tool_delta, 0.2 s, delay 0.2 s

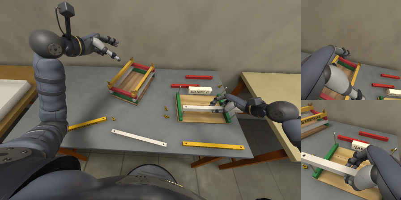R 311 481 298, -54 84 2, 1 -2 100, 13, tips 15 34 124, 24 62 125, 6 62 124, -10 43 56, -22 41 51. L -141 264 446, 78 58 21, 25 1 -97, 96, tips 15 12 123, 23 -106 124, 6 -106 125, -10 -40 67, -22 -39 60. Base. Camera 624, 0 81 59, 100 0 0

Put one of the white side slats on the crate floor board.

R493499510499500502487t503518494i499491497m500491496r500500500l500500500 Lt500500500i499500500m500500500r500499500l500499501 B500500500
